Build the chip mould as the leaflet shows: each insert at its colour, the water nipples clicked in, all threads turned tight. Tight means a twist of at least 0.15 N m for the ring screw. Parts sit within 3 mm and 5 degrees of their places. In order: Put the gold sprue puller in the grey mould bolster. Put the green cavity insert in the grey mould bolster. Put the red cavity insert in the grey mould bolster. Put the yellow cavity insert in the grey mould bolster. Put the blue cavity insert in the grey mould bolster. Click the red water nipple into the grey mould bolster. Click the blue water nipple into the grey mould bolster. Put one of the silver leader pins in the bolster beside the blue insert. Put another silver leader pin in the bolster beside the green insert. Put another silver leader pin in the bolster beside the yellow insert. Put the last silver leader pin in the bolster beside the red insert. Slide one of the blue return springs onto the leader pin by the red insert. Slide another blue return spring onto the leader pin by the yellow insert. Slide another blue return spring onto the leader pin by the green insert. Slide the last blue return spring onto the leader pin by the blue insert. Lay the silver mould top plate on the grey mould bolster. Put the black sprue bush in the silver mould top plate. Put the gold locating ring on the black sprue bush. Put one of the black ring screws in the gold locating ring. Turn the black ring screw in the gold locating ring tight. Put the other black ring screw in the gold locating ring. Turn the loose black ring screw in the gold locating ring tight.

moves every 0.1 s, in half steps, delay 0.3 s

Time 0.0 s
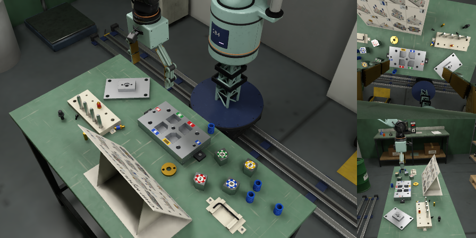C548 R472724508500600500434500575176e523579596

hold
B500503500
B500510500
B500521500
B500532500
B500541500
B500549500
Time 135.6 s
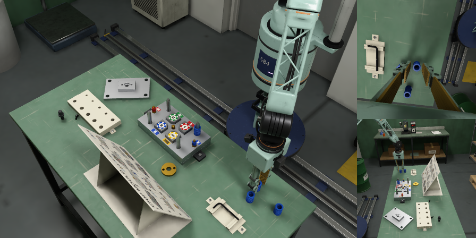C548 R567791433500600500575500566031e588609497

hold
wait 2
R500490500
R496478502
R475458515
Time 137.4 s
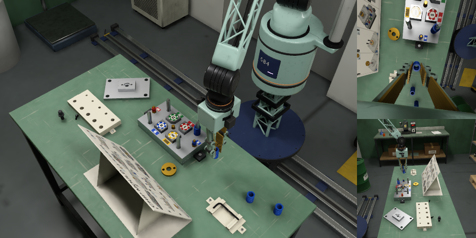C548 R523766458501600499575500566027e565593524

R409474552
R424486542
R445496532
R466506520
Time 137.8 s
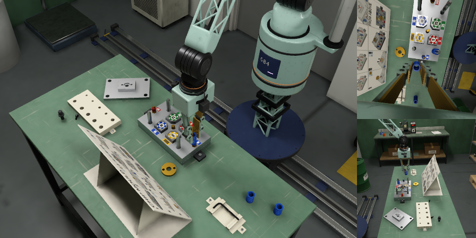C548 R504759469501600499575500566027e555591534

R483508510
R492510503
R498506500
hold
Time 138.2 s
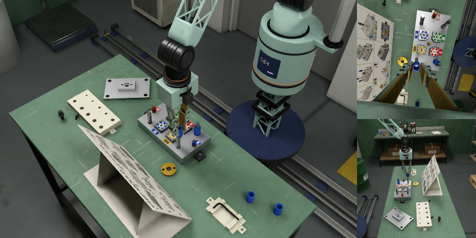C548 R495760474501600500575500566027e550592536

hold
hold
R502516502
R502532502
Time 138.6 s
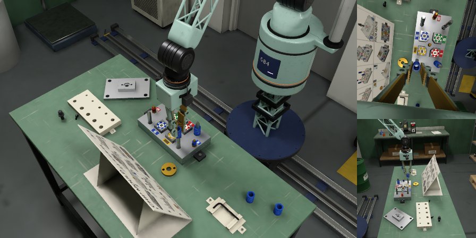C548 R495761474500600500575500566027e550592536

R500546502
R500550500
R500554500
R500554500
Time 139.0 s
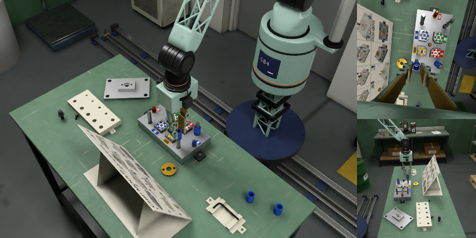C548 R495766474500600501575499566027e548595534

R500540502
R500530500
R500516500
R500508500
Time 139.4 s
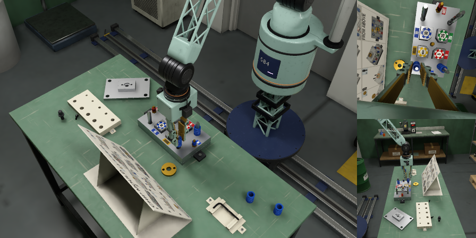C548 R495777475500600501575499566027e545601530

hold
hold
R500502500500500500511
hold
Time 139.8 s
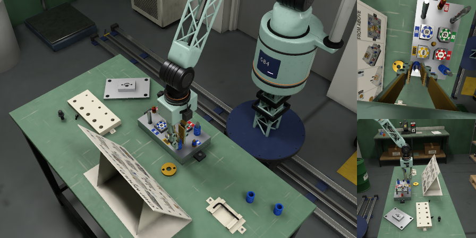C548 R495779475500600500575500566027e544602529

hold
hold
R500496500
R500482500
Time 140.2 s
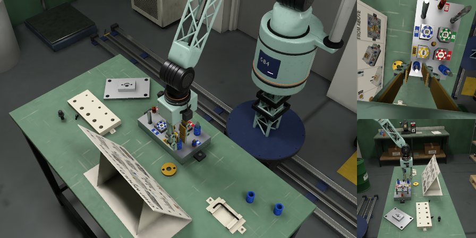C548 R495780475500600500575500566038e544602529

R500464500
R500442500
R506430495500500500508
R530442475
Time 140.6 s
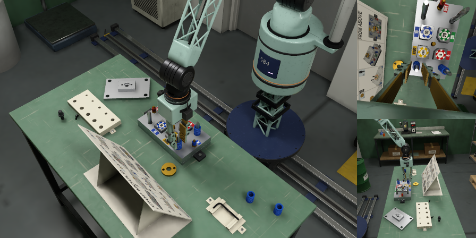C548 R495776475500600500575500566038e545600530

R557464452
R578492434
R585506429
R585516429
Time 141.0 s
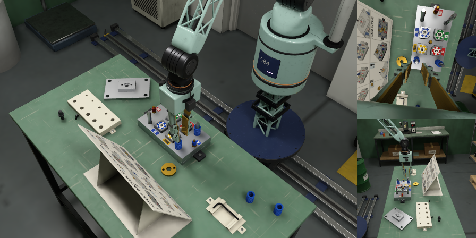C548 R501764470499600499575501566046e553593532

R585520429
R585518431
R583520429
R583520429
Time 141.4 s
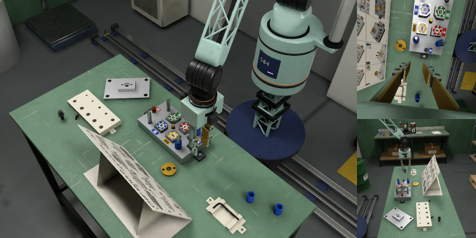C548 R519767455499600501575500566046e563596522

R583520429
R585522431498498498500
R583524431
R580526433
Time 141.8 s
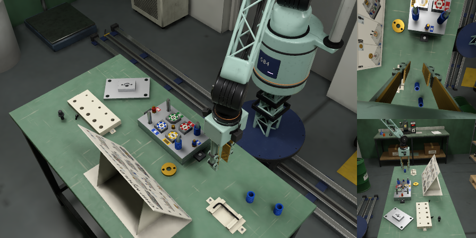C548 R536771440499600501575500566046e573600512

R574528436
R559530450
R539528466
R520522484
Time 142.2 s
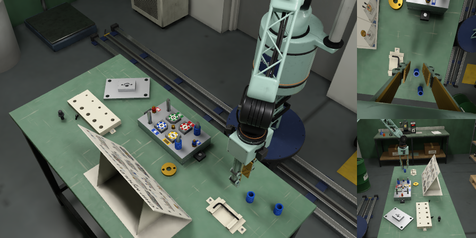C548 R553776426499600502575500566046e583606502

R509516491
R504508496
R500506498
hold
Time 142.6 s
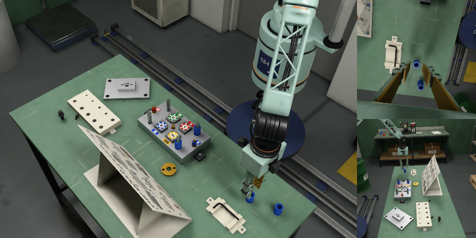C548 R559781422499600501575500566046e586610497

hold
hold
R500514502500500498497
R500530502500500498497
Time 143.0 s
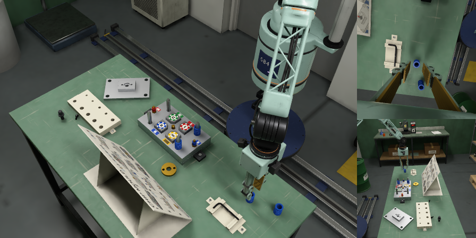C548 R559782421499600500575500567046e585610497

R498540500
R500534498
R500522498
R500516500
